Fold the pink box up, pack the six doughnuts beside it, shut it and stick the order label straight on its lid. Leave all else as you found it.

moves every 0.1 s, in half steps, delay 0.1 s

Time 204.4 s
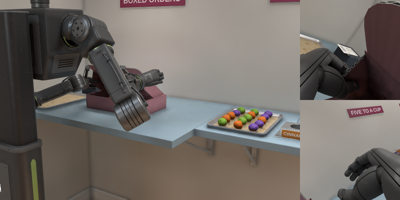C513 R503556616515522596590456496024t513521605i517557605m503558606r490558602l477560592e486567501 L431574679571523566567504426000t514467604i518456606m505457606r489459602l477461591e351583602

R495442507505472462500
R482448513503470463500
R466452518505472465500
R445454528508474462500 Lt499470483r501506497
R427458534509474461500
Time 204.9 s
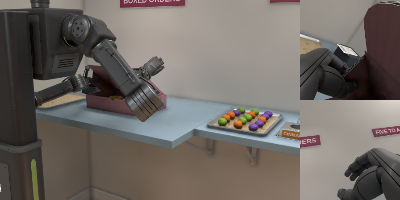C513 R501543618501516599573432510024t513521605i517557605m503558606r490558602l477560592e495558499 L431573679571523566567504426000t514467604i518456606m505457606r489459602l477461591e351583602

R417464541506476461500e509518545
R412474542502478462500 Lr502507497
R413484546493480464500
R417492551486480465500
R423496554482478466500
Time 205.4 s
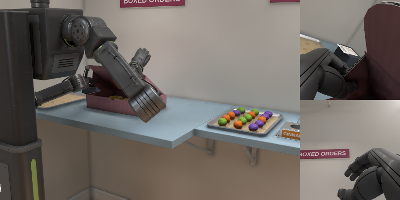C513 R484536627489515598549415518024t513521605i517557605m503558606r490558602l477560592e497562509 L431573679571523566567504426000t513467604i518457606m505457606r489459603l477461591e351583602

R428498554482476466500e550476573
R436500551479476468500
R442500549479476471500
R451500544473482473500
R455498540467490476500
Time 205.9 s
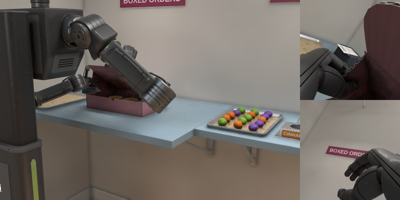C513 R469537638479532592523410537024t513521605i517557605m503558606r490558602l477560592e507558524 L431574679571523566567504426000t513467604i518457606m505457606r489459603l477461591e351583602

R458500537461498475500
R458502537458504475500
R458504535461512475500 Lt499469483i498522488r502508496
R459504532465518474500
R461506528474516475500e488478598
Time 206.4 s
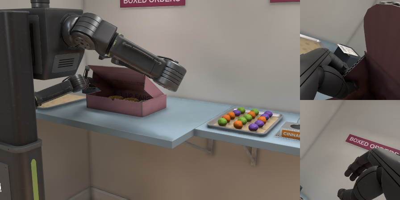C513 R459538648488560579507421561024t513521605i517557605m503558606r490558602l477560592e516543549 L431574679571523566567504426000t513467604i518457606m505457606r489459603l477461591e351583602

R463510528481510477500e485484582
R471514519490502485500
R480520507495500491500
R485528492
R485534479
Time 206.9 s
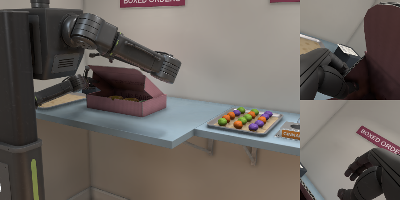C513 R453541652500570572501428570024t513521605i517557605m503558606r490558602l477560592e513542559 L431574680571523566567504426000t513467604i517457606m505457606r489460603l477461591e351583602

R488528479
hold
hold
hold
hold
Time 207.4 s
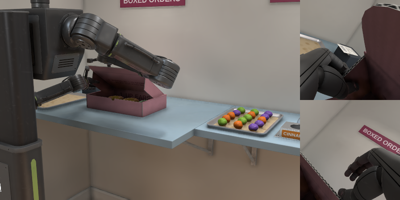C513 R452546649501570572500428570024t513521604i517557605m503558606r490558602l477560592e512545557 L431574679571523566567504426000t513467604i517457606m505457606r489460603l477461591e350583602

Rt500499500
hold
hold
R500500500
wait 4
R497500497t500502500i500497500m500496500r500498500l500497500 Lt499476489i499517492m500508496r502506496
R495500497t500505500i500494500m500494500r500496500l500495500 L500500500t499491497i500506498m500503499r501502499
R493500495m500494500l500495500 L497500500500500500500t500501500i500499500m500499500r500499500
R493500495t500504500i500494500m500494500r500496500l500494500 L496500498t500501500i500499500m500499500r499499500l500498500
R492500494t500504500i500494500m500494500r500496500l500494500 L490498491t500501500i500498500m500498500r499498500l500497500
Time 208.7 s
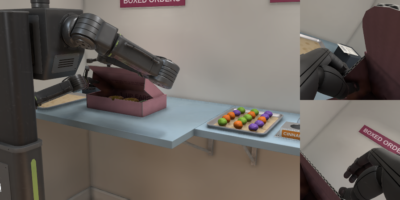C513 R451546649500570572501428570015t513525604i517553606m503553606r490555602l477556592e512546558 L431574680571523566567504426000t513469605i518456606m505457606r490459603l477461591e350583602

R491502492503500500500t500504500i500494500m500494500r500496500l500494500 L479496478t500501500i500498500m500498500r500497500l499497500
R490502491507496502500t500504500i500494499m500494499r500496500l500494500 L457494455t500505499i500493499m500493499r500493500l499495500
R490504491510494502500t500504500i500494499m500494499r500496500l500494500 L436492442501502502500t499511499i500487500m499489499r500487500l499485501e430486459
R491504489513494503500t500504500i500496500r500496500 L419486458504508507500t499515499i500486500m499488500r500484500l500481501e400474479
R490506488514494501500t500504500m500498500r500496500 L411482490507516518500t499513499m499490500r500489500e379456514
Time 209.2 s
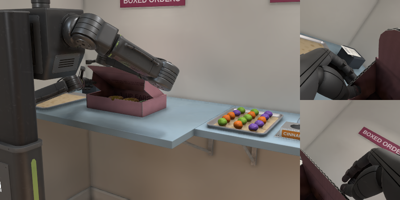C513 R450546648499567574500426567000t513531604i517544605m503544605r490549602l477547592e511547556 L425573674571524566567504426015t513476604i517449605m505450605r489451603l476453591e344582597

R490508488514496501500t500504500r500496500 L413478518509524526500m499494500r500493500l500492500e374442542
R490510488513500503500t500503499i500497499m500499500r500495500 L427478532508528532500t501498500l501497500e381430560
R488516486511502501500t502515494i499490496m500496498 L453478547510530534500t501495501e405428579
R487522482510504500500t504527486i498483492m501492496 L480480566511530535500e434430599
R486530480504506499500t505529483i498482491m501491495 L504482593511530535500t500497501e465436615
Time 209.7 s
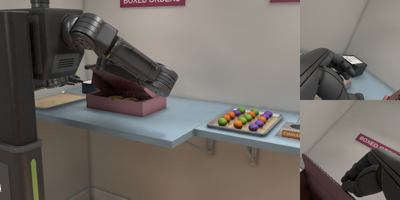C513 R448548646496560580500420560000t512536604i518542606m503542605r490543602l477544592e509552551 L409570676576534555551520416033t512485604i517439606m504440605r489439603l477438592e318570605

R488536479500508500500t504519491i499486494m501494497 L520484608511530535500t500498500e489438621
R486538480494510499500t502508496i499493497m500496498 L532488611510530534500e505440618
R486542480490508498500t501498499i500498499m499499499 L539490603510530534500
R487540482486506499500t501497500i502499500m499499500e488512502 L550496591508530535500
R489538483483504498500 L562500581509530536500
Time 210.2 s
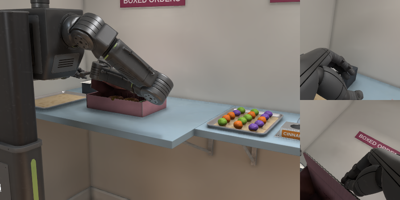C513 R445555642501560580502420560000t510539602i518540605m503542605r490542602l477544592e505558549 L413568697577549541524537410030t513482604i517439606m503439605r489439603l477438592e316557630

R493536485482504500500 L577506568511532535500
R494532487479502499500 L588510559511532535500
R494532489477500501500 L598514549510532534500
R495532491477500501500 L601516541510530534500
R495532491482500500500 L601518528510530534500
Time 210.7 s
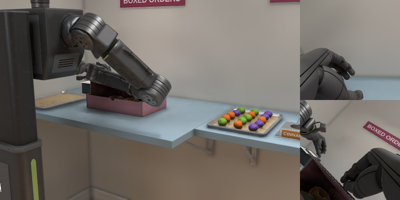C513 R443564639503571570504430571000t511537602i519542605m503542606r490542602l477544592e504560550 L429570712570566528492546411030t513482604i517439606m503439605r489439603l477438592e329551647

R495532491487500500500 L598520518511532535500
R495534491493500501500 L596520509511532535500
R495534491496502501500e496506495 L597518500514532535500
R496534493496502501500m501499499 L599516494514532535500
R496534493494502499500 L598518489515532534500e599448538
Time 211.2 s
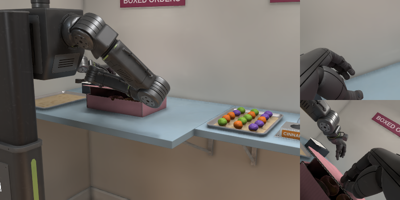C513 R442572637503578563505437577000t511538602i519542605m503542606r490542602l477544592e502561549 L451575717555581519458546422030t513482604i517439606m503439605r489439603l477438592e351542661

R498536494494502499500 L598518486514532533500
R499534496 L597520485514532533500
R500522497497502500500 L598524481512530534500
L596528478511530535500
L592530476507526533500
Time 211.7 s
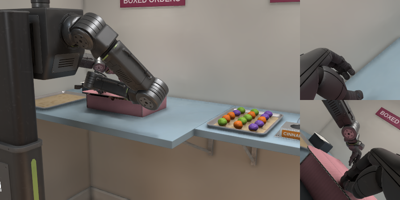C513 R442579637504580560506439579000t512537602i519542606m503542605r490542602l477544592e501563548 L472581714538591516431539440030t513482604i517439606m503439605r489439603l477438592e375530665

L584532472503520532500
R499500498 L572540464497512528500
L560550453492506525500
L541558443486502524500
L524558438485500523500
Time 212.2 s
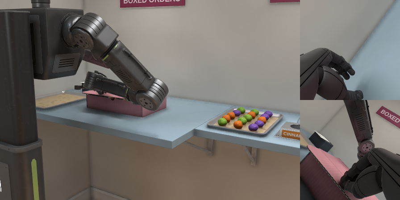C513 R442579637505580560506440580000t511537602i519542606m503542605r490542602l477544592e501563548 L488591707519598512417522449030t513482604i517439606m503439605r489439603l477438592e400528657

L506546445487500521500
Rm500498499 L495530460488500517500
L491514476492500512500
hold
L496500493
